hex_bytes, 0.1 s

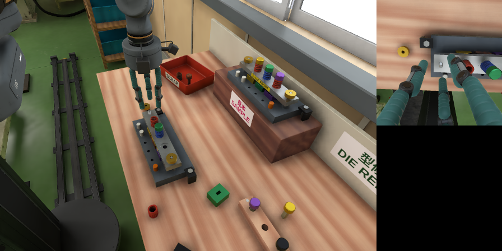R -118 471 584, 1 100 0, 93 0 -37, 44. Base. Camera 580, 1 70 71, 100 -1 0

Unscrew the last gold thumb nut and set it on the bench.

7588D77A68028049A7A8B800800800
